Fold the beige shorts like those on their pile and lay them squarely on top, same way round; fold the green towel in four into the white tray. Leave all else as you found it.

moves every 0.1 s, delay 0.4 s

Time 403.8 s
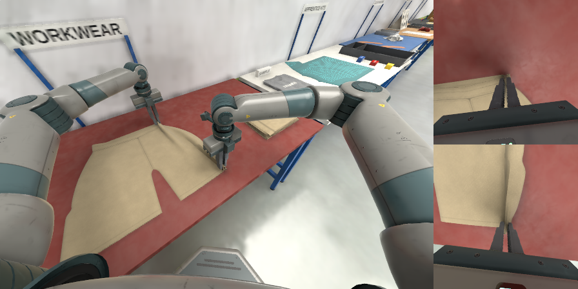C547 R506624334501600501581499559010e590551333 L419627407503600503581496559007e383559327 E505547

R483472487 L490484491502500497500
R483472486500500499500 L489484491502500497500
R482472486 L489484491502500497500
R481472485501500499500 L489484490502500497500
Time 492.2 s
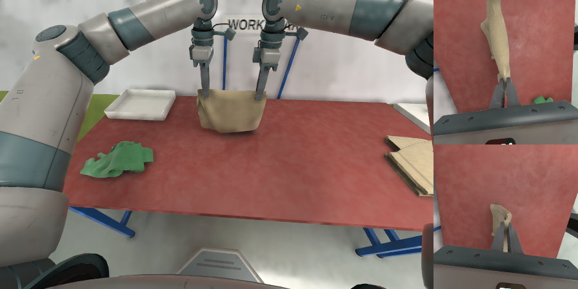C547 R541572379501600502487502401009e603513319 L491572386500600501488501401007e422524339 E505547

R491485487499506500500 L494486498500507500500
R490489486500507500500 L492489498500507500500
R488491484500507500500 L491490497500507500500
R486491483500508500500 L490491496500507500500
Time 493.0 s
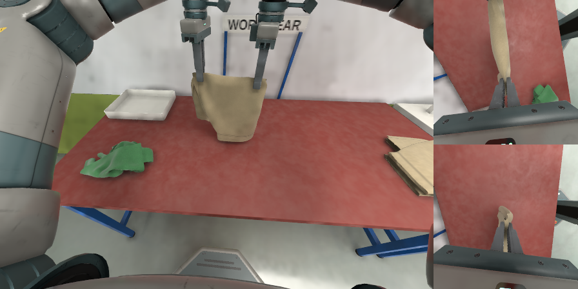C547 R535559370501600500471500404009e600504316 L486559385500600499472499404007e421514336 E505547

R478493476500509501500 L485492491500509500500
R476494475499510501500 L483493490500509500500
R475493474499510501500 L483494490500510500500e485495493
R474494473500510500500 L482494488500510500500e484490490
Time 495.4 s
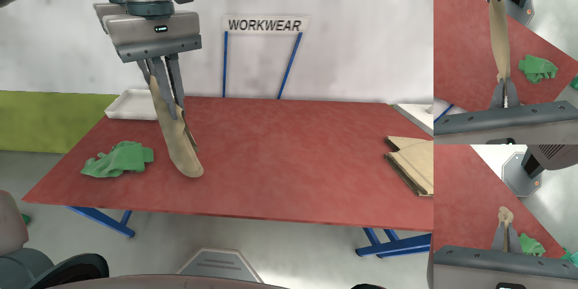C547 R477552318501600500416501446009e560477305 L450551361500600500416500446007e383508315 E505547

R480499484500506500500 L490499488500506501500
R487499489500504500500 L494499492
L498498495500502500500
R500499497500501501500
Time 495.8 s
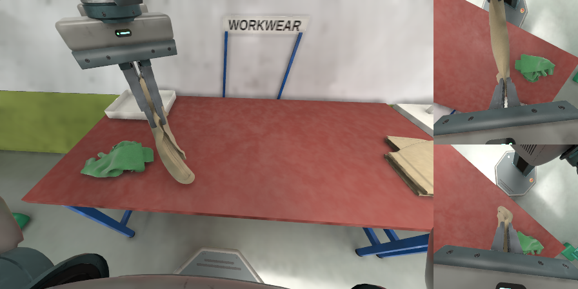C547 R468552311501600500411501454009e552475301 L445551356500600500411500454007e379507310 E505547

hold
L501499499
hold
hold
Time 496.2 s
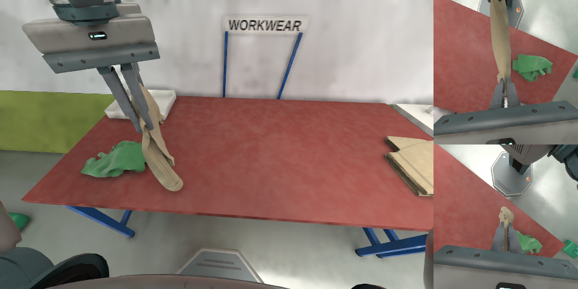C547 R465552308501600500410501457009e548474300 L444551355500600500410500457007e377507309 E505547

hold
hold
hold
hold
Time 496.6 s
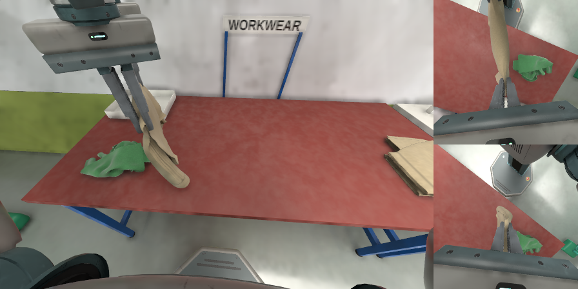C547 R465552308501600500409501457009e548474300 L443551355500600500410500457007e377507309 E505547

hold
R501498499
hold
B501498499
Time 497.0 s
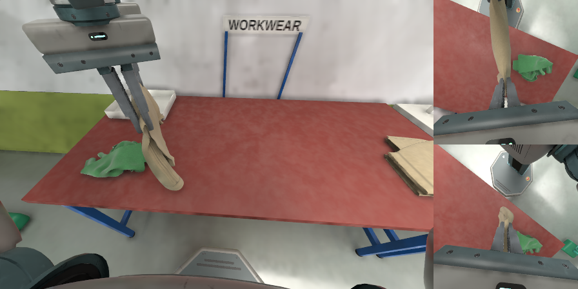C547 R465552308501600500410501457009e548474300 L443551355500600500410500457007e377507309 E505547

B502493497
B505487495
B507481492
B509475489
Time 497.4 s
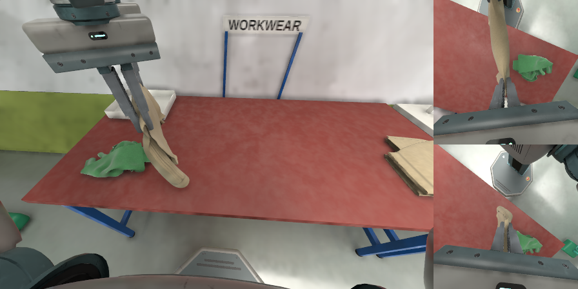C547 R465552308501600500410501457009e549474300 L443551355500600500410500457007e377507309 E505547

B511469487
B513464484
B515459482
B516454480
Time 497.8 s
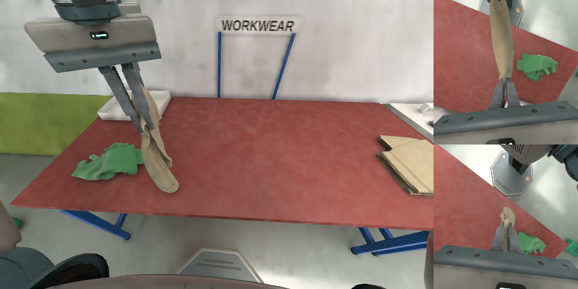C547 R465552308501600500409501457009e550474300 L444551355500600500410500457007e378507309 E505547

B518449478
B519445476
B520442475
B521439474
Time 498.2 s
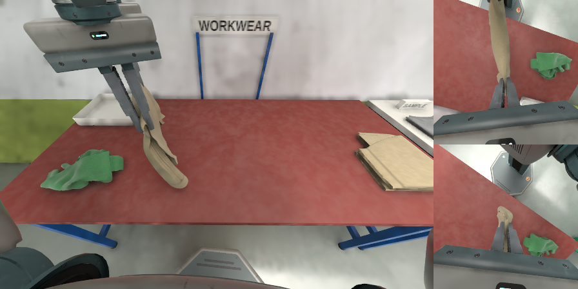C547 R465552308501600500410501457009e549474300 L444551355500600500410500457007e378507309 E505547

B522436473
B523434472
B523433471
B523432470
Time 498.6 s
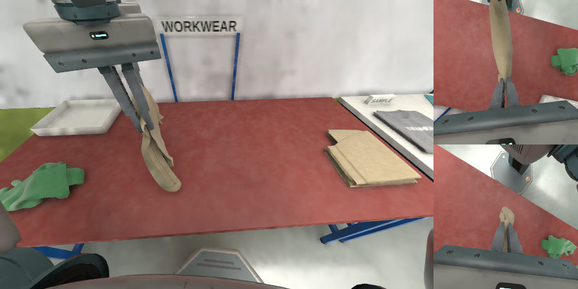C547 R465552308501600500409501457009e549474300 L444551355500600500410500457007e377507309 E505547

B524431470
B524431471
B523433471
B522434471
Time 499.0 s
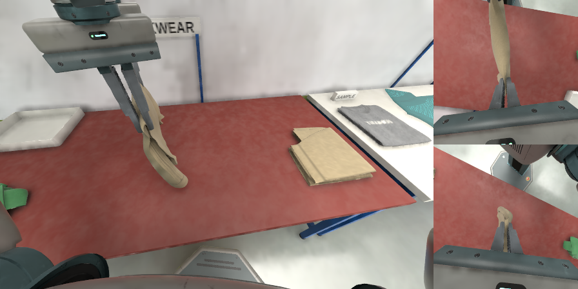C547 R465552308501600500410501457008e549474300 L444551354500600500410500457007e377507309 E505547

B522436472
B522439474
B520442475
B519445477
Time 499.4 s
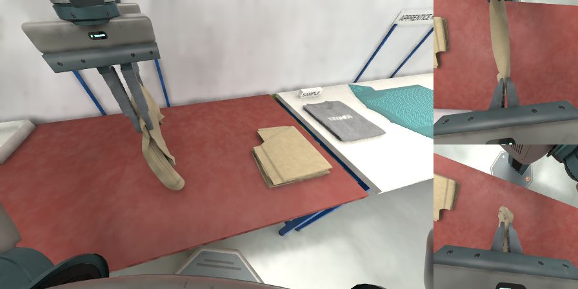C547 R464552308501600500410500457008e548474300 L443551354500600500410500457007e377507308 E505547

B518449478
B517453480
B515458482
B513463484
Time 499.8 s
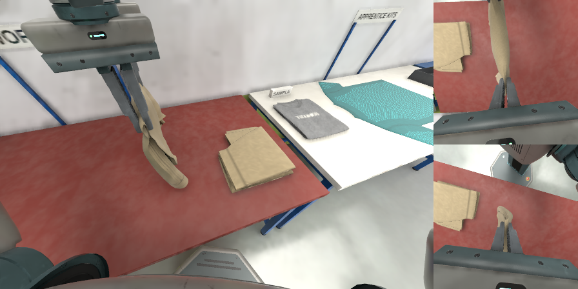C547 R464552308501600500410500457008e548474300 L443551354500600500410499457007e376507308 E505547

R500499498 B511469486
B509475489
B507481492
B505486494
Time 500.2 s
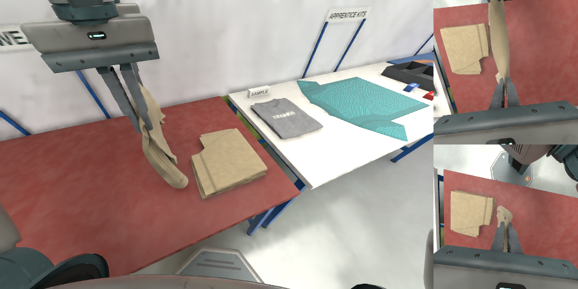C547 R464552308501600500410500457008e547474300 L443551354499600500410499457007e376507308 E505547

B503492497
hold
hold
hold
